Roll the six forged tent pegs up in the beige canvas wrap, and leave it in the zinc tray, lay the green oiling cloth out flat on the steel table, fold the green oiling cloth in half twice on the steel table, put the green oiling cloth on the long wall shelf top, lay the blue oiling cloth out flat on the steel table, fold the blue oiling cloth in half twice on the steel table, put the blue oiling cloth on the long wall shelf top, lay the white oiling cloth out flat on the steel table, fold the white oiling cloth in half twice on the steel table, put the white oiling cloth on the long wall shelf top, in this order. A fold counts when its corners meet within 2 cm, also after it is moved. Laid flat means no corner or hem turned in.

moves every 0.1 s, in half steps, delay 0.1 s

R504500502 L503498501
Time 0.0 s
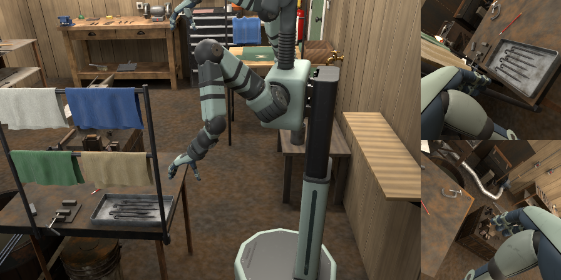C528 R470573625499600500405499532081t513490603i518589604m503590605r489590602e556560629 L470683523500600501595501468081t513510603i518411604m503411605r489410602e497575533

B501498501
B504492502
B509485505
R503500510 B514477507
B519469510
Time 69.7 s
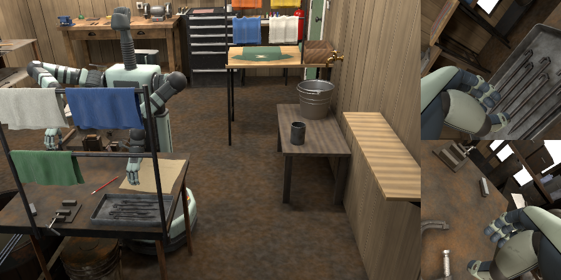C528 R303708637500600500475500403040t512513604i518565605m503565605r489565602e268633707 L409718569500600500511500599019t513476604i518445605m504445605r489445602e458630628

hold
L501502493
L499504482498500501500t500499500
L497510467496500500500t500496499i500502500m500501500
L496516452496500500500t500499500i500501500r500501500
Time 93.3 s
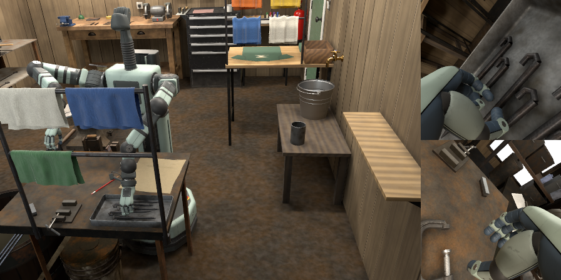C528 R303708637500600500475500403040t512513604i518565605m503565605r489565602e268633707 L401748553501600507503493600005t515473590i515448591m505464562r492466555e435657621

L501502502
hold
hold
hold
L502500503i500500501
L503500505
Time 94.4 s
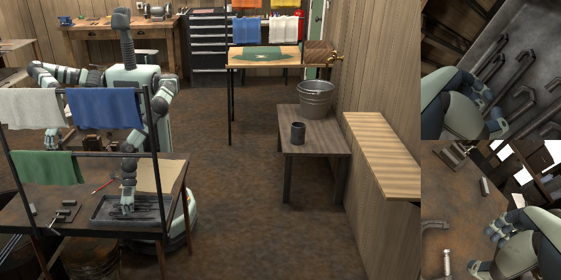C528 R303708637500600500475500403040t512513604i518565605m503565605r489565602e268633707 L401748556501600507503493600005t515473590i515448592m505464562r492466555e437656621

L502500512i500500499
L503500510t500501501
L502500508
hold
Lt500502501
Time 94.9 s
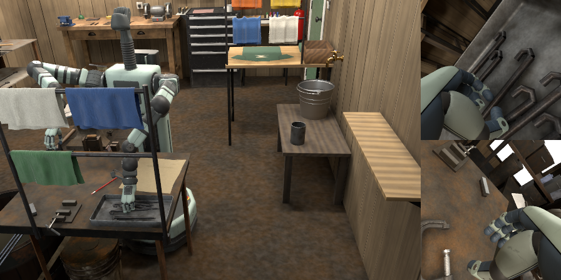C528 R303708637500600500475500403040t512513604i518565605m503565605r489565602e268633707 L401748557501600507503493600005t515472590i515448591m505464562r492466555e438655621

hold
hold
L503500501
L502500499498500501500
L502500495496498500500t500502501
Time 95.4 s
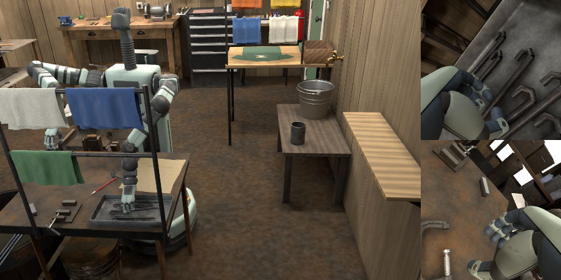C528 R303708637500600500475500403040t512513604i518565605m503565605r489565602e268633707 L402748557500600507503493600005t515473590i515448591m505464562r492466555e438655621

L501502493494496501500
L501504493493496499500
L500504496493498499500
L501506497494498501500
L502506499496498500500t500500501
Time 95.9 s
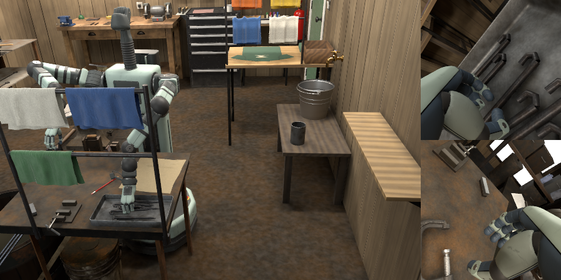C528 R303708637500600500475500403040t512513604i518565605m503565605r489565602e268633707 L401748555500600502501498600007t514475591i515448591m505464562r492466555e437656621

hold
hold
Lt500498500i500501500
Lt500495499i500504500
Li500504500
Lt500496500i500505501
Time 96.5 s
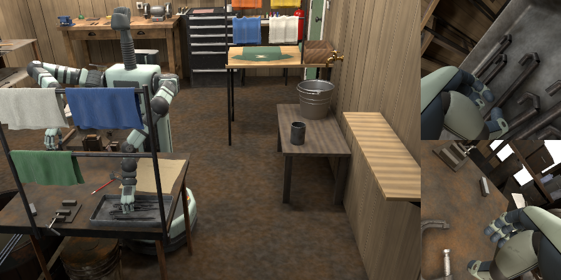C528 R303708637500600500475500403040t512513604i518565605m503565605r489565602e268633707 L401749555500600501500499600002t514472590i515451591m505464562r492466555e437656621

Li501505500
Lt501496500i501505500
Lt501500499i500501499
Lt501498498i500503498m500500499r500500499
Lt501496497m500500497r500500497
Li501504498
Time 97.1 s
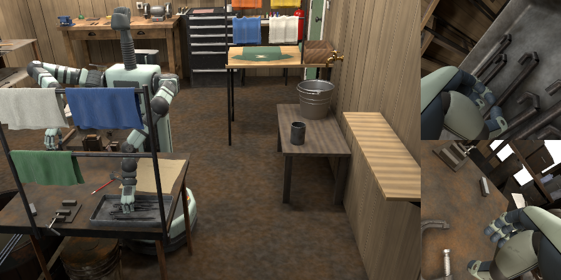C528 R303708637500600500475500403040t512513604i518565605m503565605r489565602e268633707 L401749555500600501500499600000t514471591i516454592m505464562r492466555e437656621

Lm500500497r500500498
Lm500500497r500500498
Lr500500498
Lm500500497r500500498
L501496502
